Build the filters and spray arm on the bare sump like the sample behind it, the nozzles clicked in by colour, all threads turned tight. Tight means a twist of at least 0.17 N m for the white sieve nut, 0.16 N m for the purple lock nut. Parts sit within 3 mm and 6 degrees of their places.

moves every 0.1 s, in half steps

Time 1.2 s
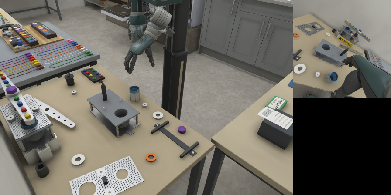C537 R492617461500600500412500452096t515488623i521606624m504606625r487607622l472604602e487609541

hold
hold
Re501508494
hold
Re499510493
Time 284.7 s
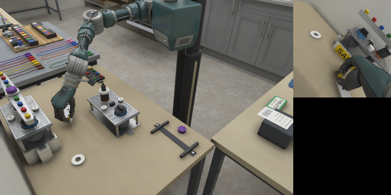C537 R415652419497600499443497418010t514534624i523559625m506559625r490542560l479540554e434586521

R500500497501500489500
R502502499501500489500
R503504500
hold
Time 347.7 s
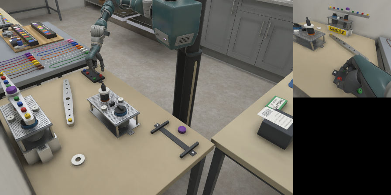C537 R432649511533589470432500427014t515526624i515568625m506543575r490540566l479539560e447584622

R501534504500522500500
R502536503500518500500
R503526500e496504495
R502514499
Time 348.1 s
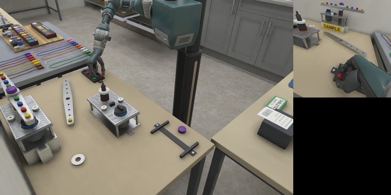C537 R431655512530589466425500434014t515526624i516567625m506543575r490540566l479539560e447587622

hold
R504508499
hold
Ri499502500
Rt500502500i499500500
Rt500504500i499498500
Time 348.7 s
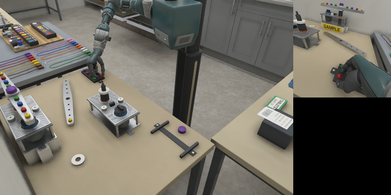C537 R431655512530589466425499434013t515527624i516566625m506543575r490540566l479539560e446586622

Rt500504500i499498501
Rt500504500
Rt500499500i500497500
Ri500495500
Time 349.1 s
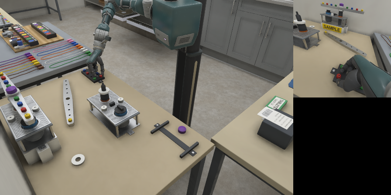C537 R431655511530589465425499434010t515529625i515565626m506543575r490540566l479539560e446586622

hold
Ri500495500
Ri500493500
hold
Ri501491499
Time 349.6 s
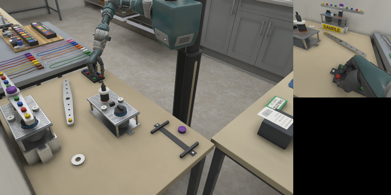C537 R431655511529589465425499434010t515528624i515562627m506543575r490540566l479539560e446586622

Ri501489499
hold
Rt500505499i501492497m500500499
Rt501510498i502488496m500500497r500500497l500500498
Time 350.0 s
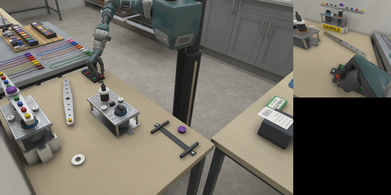C537 R431655511529589465425499434006t515528624i516555626m506543574r490540566l479539560e446586622

Rl501500497
Rt501510498m500500497r500500497
Rm500500497r500500497l501501497
Rm500500497r500500497
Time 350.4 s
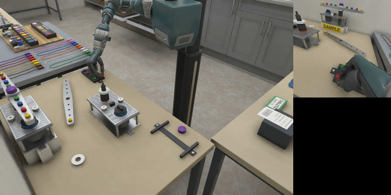C537 R431655512530589466425500434004t515529624i516554626m506544571r490540562l479539556e446586622

Rm500500497l500500498
Rm500500497r500500497l500500498
R506506501
R506496501m500500497r500501497l500501498
R506486501503500500500
